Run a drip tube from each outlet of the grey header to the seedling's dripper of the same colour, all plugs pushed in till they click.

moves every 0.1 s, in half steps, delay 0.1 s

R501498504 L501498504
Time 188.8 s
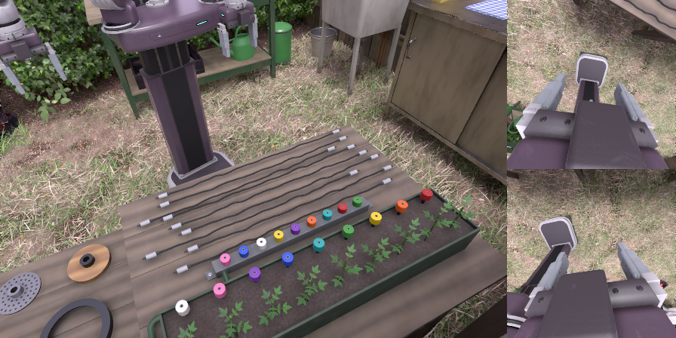C545 R352599436500600501420501440094e368494485 L483604486500600499420500440094e469499535

B503500499
B509500497
B518501494
B528501491
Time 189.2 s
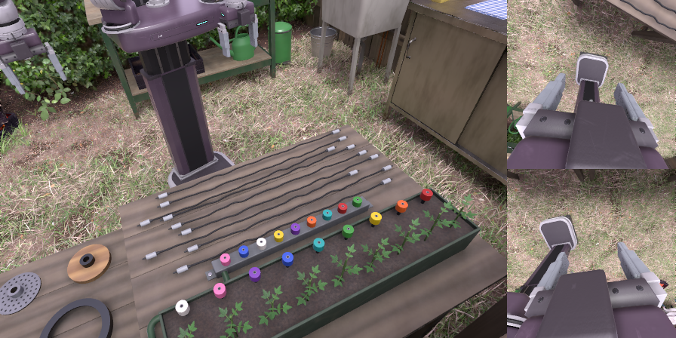C545 R352598434501600501419501441094e370494482 L484604484501600499419500441094e471499532

B537501489
R507500493 B545501486
B551502484
L501500499 B556502482
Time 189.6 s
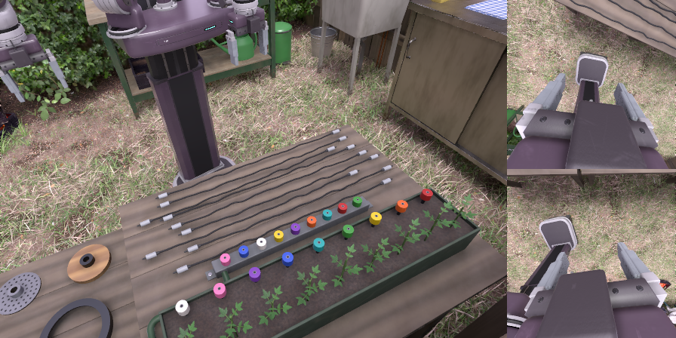C545 R359599421501600501417501445094e379495469 L493604465500600499417500444094e481499514

B559501481
B562501480
B563502480
B564502480
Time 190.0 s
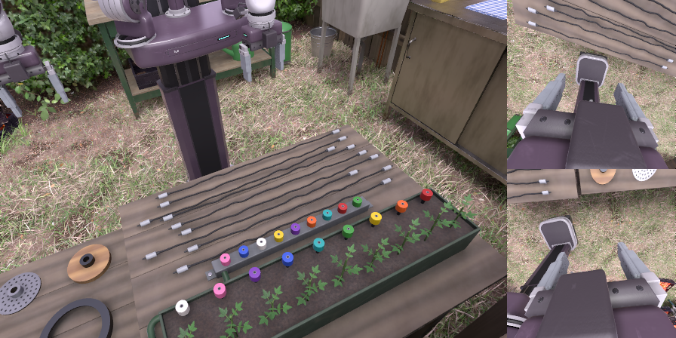C545 R367599403501600501414501450094e389495450 L504604439500600499414500449094e495499489

B562501481
B559501481
B554502483
B549502485
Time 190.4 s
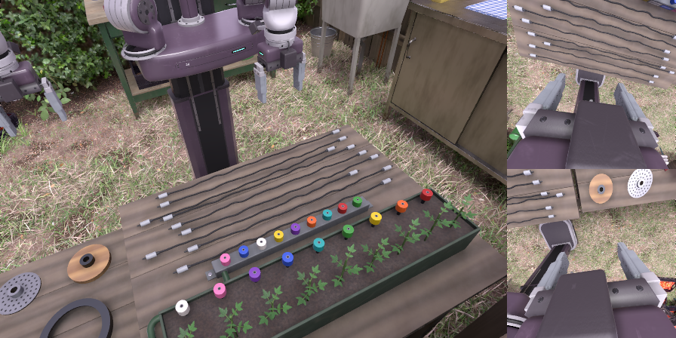C545 R375599384500600501411501455094e399494430 L512605413500600500411500454094e506499464

B542501487
B534501489
B525501492
B516501494
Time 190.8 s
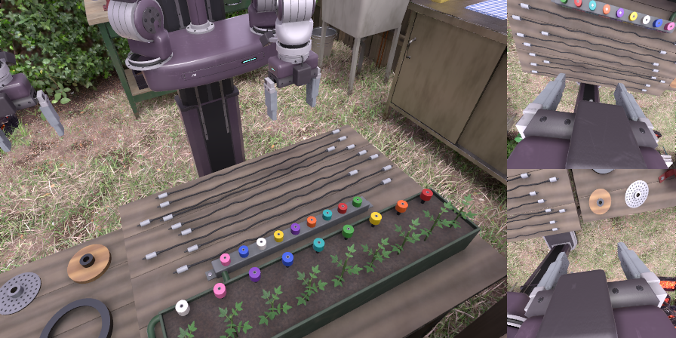C545 R378599374500600501409501458094e404494419 L517605397500600500410500457094e512499448

hold
hold
hold
hold
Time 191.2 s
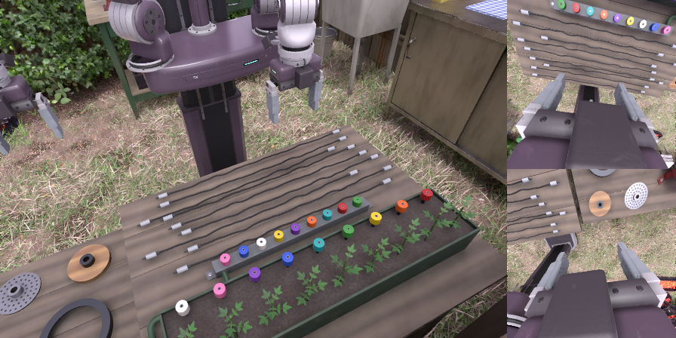C545 R378598374501600501409501458094e404494418 L517604397500600499409500458094e513499447

hold
hold
hold
hold
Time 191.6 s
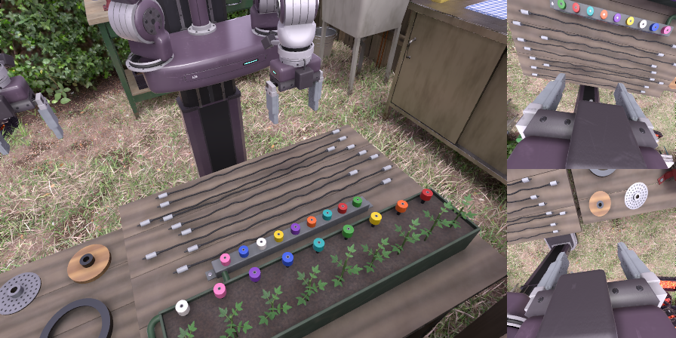C545 R378599373501600501409501458094e404495417 L517605396500600500409500458094e513499446

hold
hold
R510502499503496503496 L510504505501504499496
R522510494505490506487 L522510504504512496487
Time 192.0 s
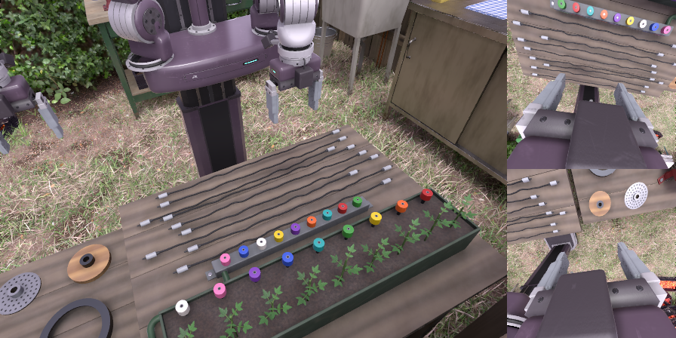C545 R379599373500600502410501457094e405495417 L518605396501600500409500459090e513500446

R537518488508484512500 L538516506509520495500
R550524484511478515477 L549522510512526492490
R558528480513472518500 L558528510513530491500
R558530480515470516466 L559530509513532491489
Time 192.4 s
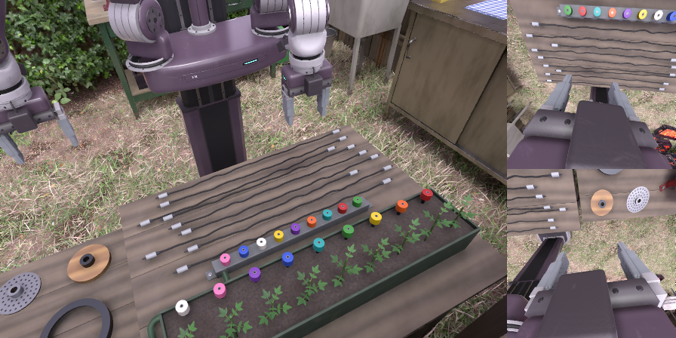C545 R388604369488599509418495443076e411497410 L527610397506600507403508477071e517503441

R558532480515472516500 L559530512515532489500
R558534480513472515490 L558530510513532488490
R556534479513470515500 L558532510513532488500
R555534480513468515490 L558532510516532488490
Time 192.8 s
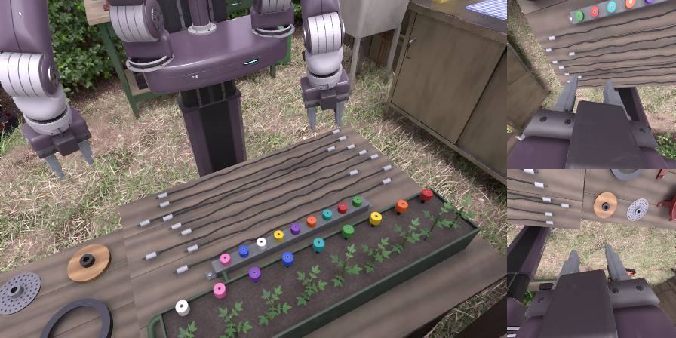C545 R401612364473595516434494426050e420504400 L540617399517597516401517502050e521509435

R556536479512468513500 L558532510518532490500
R556538479511468512492 L558534510518532490492
R555540480509468513500 L558536510518532490500
R554540479509468513500 L556536509518530490500
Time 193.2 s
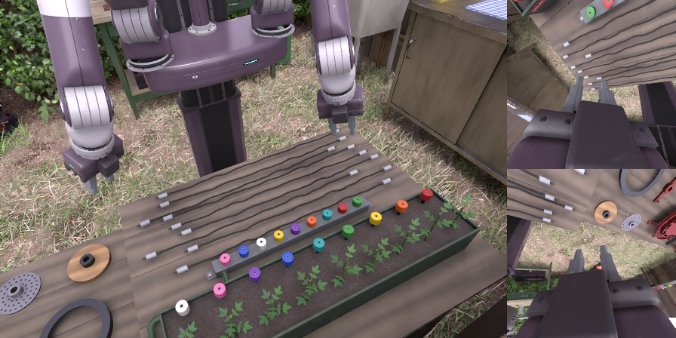C545 R413621359459590516454495411032e431513391 L553625401528593523406522527032e525517430

R552540477508468512500 L553538509518530490500
R551542479507466510500 L552540510518532490500
R551546479507466510500 L551540508520532490500
R551548479504466510497 L549540507520530490497
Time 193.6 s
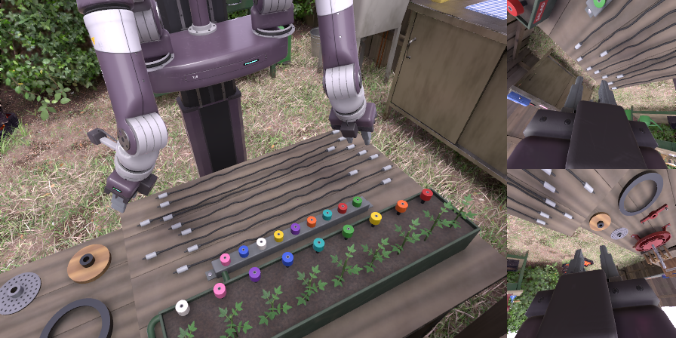C545 R424630354448585510478498402032e443524385 L564634402540587529417522551032e529527424

R548548478504464510497 L548542505519530491497
R547550477502464509500 L548546505520530493500
R544552477500464508500 L546548507520530493500
R542554478498464510497 L542548505520530493500
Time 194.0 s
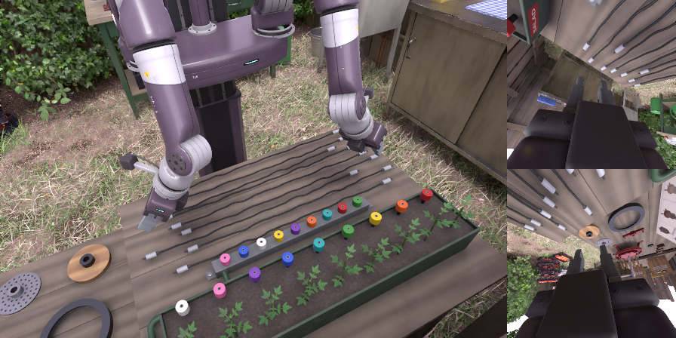C545 R434642348440580497505500400032e454536383 L575644403552579532431516571029e533540420

R541556480498464510500 L539550505520530493500
R536558481497466511500 L537552505519530494500
R532558482495466510500 L532554503520530495500
R528558483495468510500 L530552503519528497500
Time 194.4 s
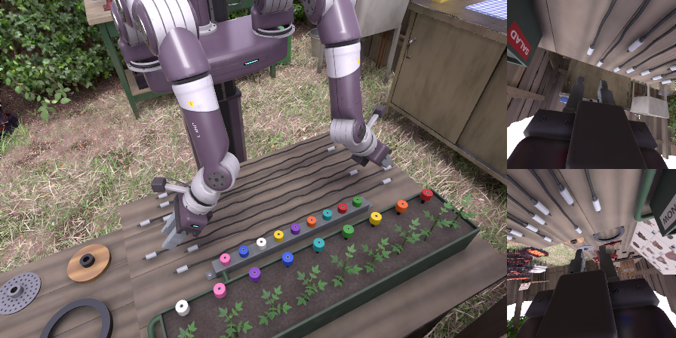C545 R443655344437575480531500405029e463550384 L583655404562572532449506586029e535554417

R523552487495476507500 L522548504513522496500
R519544491497486503500 L515542502507514496500
R510530493499494501500 L508528500
R503516497 L503514500
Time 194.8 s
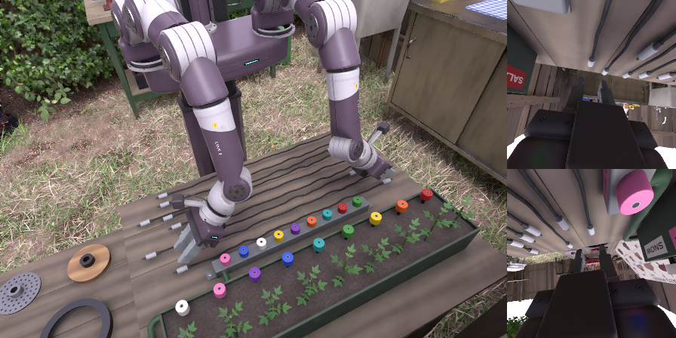C545 R447665341436572471542500409029e467561385 L587664404566568531458500591029e537564417

R500506500 L500504500
hold
hold
hold
hold
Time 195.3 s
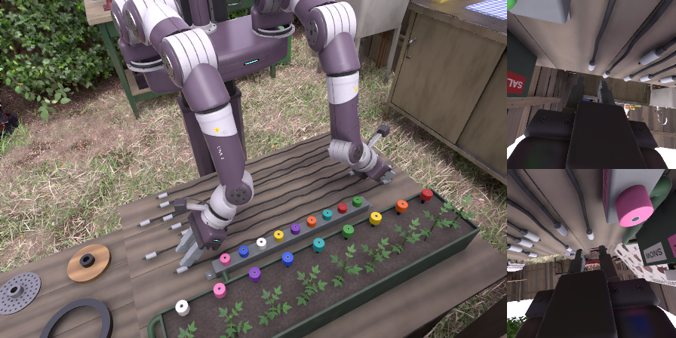C545 R447666341437572471542500409029e467562385 L588665404567568530458500591029e537565417

hold
hold
R498496504 L498496504
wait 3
R488522495500500500493 L510520502500500500493
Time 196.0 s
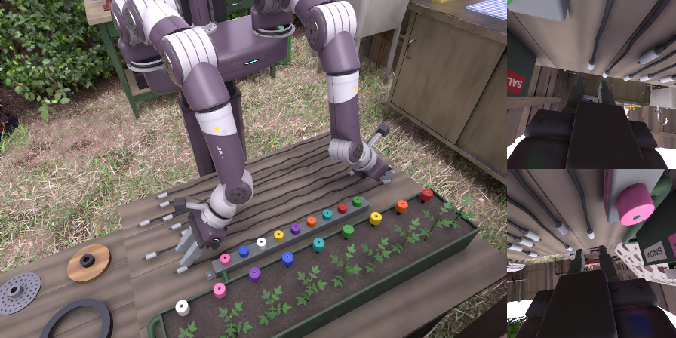C545 R447665341437572471542500409029e467562385 L588665404567568530458500591029e537565417

R479544489 L518538502
R484544491 L515538502
R492530497 L505528503500500500500
R497518503 L500518503
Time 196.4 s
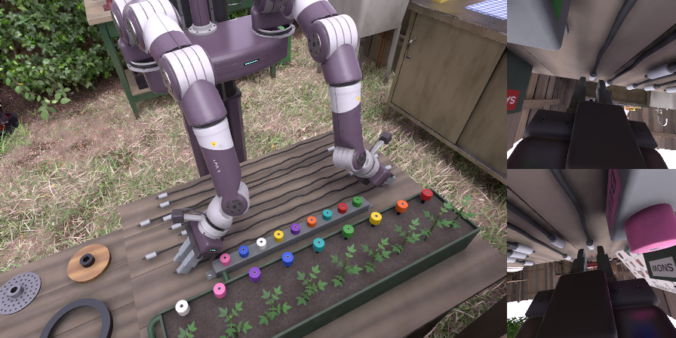C545 R444674339436572471542500409022e465570383 L591673404566568531458500591022e539573418

R498510504 L499510501
hold
hold
R500498500499502499478 L500498503500500500478
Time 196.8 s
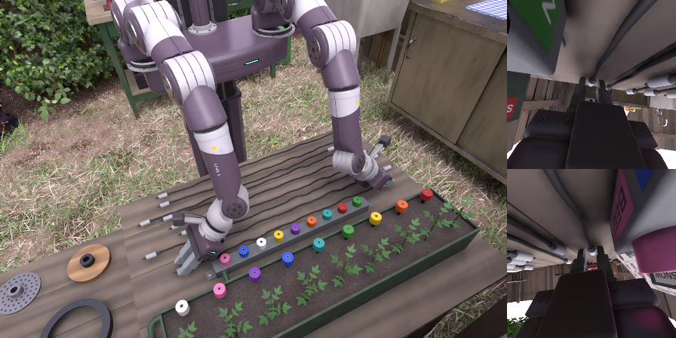C545 R444676340437572471542500409022e465572383 L591674404566568531458500591022e539575418

hold
R499498501500500500500
L499498501
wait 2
R501486504500500497500 L494484500499500501500
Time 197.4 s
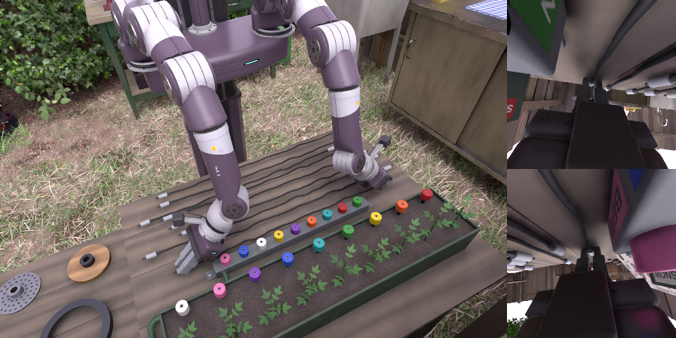C545 R444676339437572471541500409011e465572383 L591674404566568531458500591011e539575418

R505470506499502496500 L489468497496498504500
R512452508495506488500 L479448489492494510500
R518442508493508480500 L471436483489492515500
R521440508492510473500 L462430475485490522500
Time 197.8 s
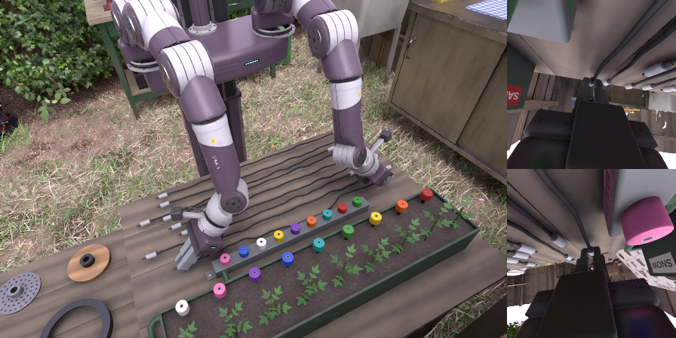C545 R446668340441575470539495408011e465560384 L588666402562573529456502590011e538562417

R522446507490514468500 L458432471483488526500
R522454507491514466500 L454438464482486527500
R522460507491514466500 L451442461482486527500
R522466504493512466500 L449444455482486527500
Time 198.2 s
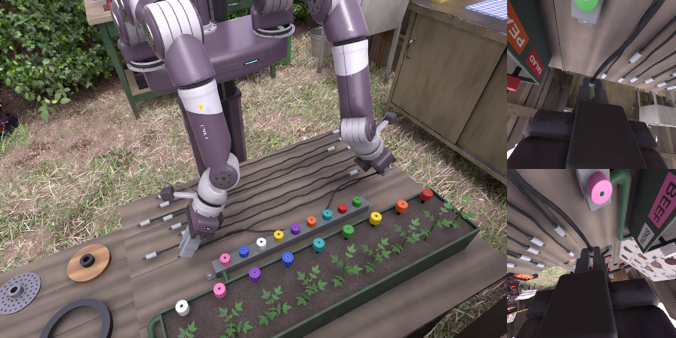C545 R451658342457585469527480406011e461544386 L578653395546586523448505585011e537545419

R522470504493512466500 L447448453480486526500
R524472506492512464500 L445450450480486526500
R524474506492512464500 L443452449479486524500
R524478506493510466500 L442454447479486524500
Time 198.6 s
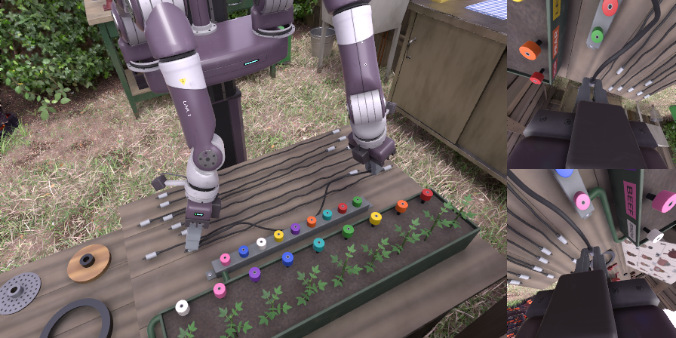C545 R457652342477592467512469406011e455535389 L567642385527595513439506579011e534535421

R524480506495510464500 L441458446477486526500
R525480507495512464500 L439460444477486526500
R527480506495512464500 L438464443476486524500
R528482507498510464500 L438466443476486524500
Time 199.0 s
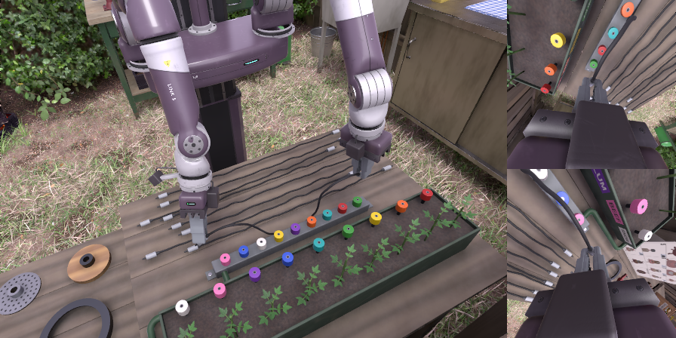C545 R463647343499593464494464407011e449532394 L554633373509600499430507571011e532529422

R529484509499510463500 L437470441475486523500
R528484507500510465500 L437474439475486523500
R529486509500510465500 L435476437475486523500
R529488509502512463500 L435482437473486521500
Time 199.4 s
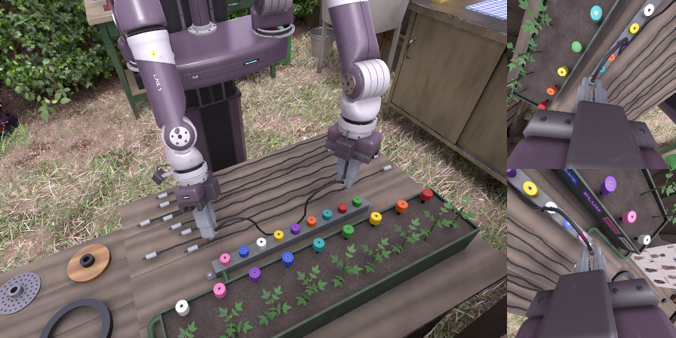C545 R469644344520590462477467408011e443534402 L540627360494598482422507562011e529528422

R529490509503514465500e479524527 L435486437473488521500e492504497
R531494510505514466500 L435490437473488521500
R531498510505514466500 L433496437473488521500
R529504509506514465500e492526500 L435506437473488521500e490518492
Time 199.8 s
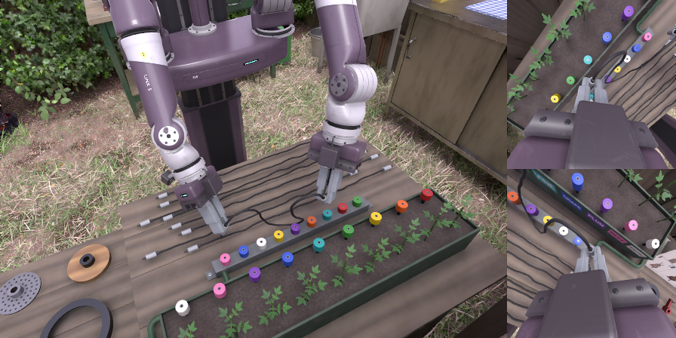C545 R476643346539584461460478411011e439539407 L526625346482591463416505553011e524530420

R528514507506514465500e498514491 L439514442472488520500e482538483
R527526506506514468500e501538480 L449526449474488518500e490530492
R521536505506514471500 L458536460475490517500
R512538505504512478500 L473538470479492513500
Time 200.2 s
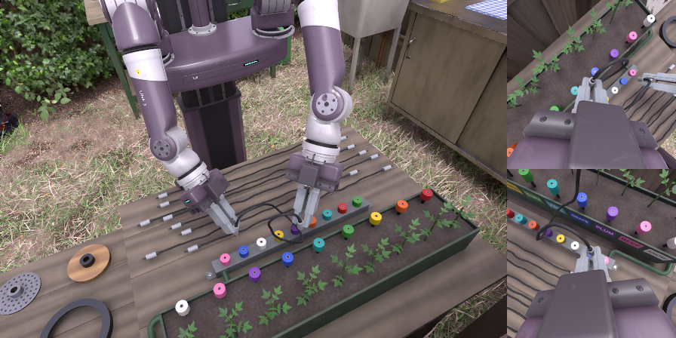C545 R482647346554574460447494416011e439546404 L514629334474579445411502545011e521538416

R505542506502508487500e504540475 L484540485487496509500
R503528503e507524475 L492528494
R501516504 L497516500
R501504504500500500500 L500504503
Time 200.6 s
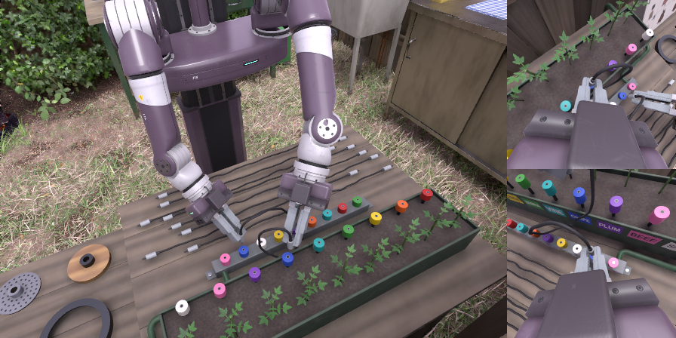C545 R483655346558570458442500418011e439552401 L511637330471573438410500543011e521546415

hold
hold
hold
hold
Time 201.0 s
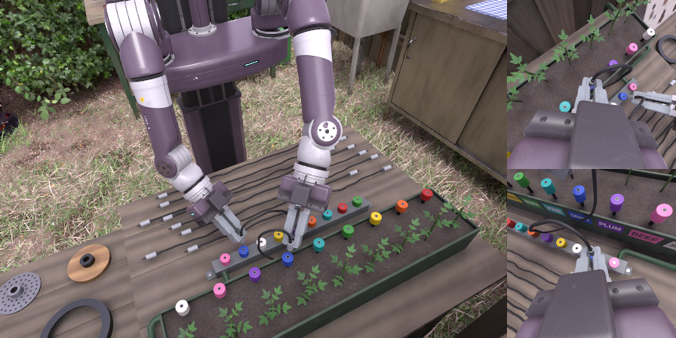C545 R483655347558570459442500418011e439553401 L511637330471573438410500543011e521546415

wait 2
R503498503 L500498506
hold
L501498504
hold
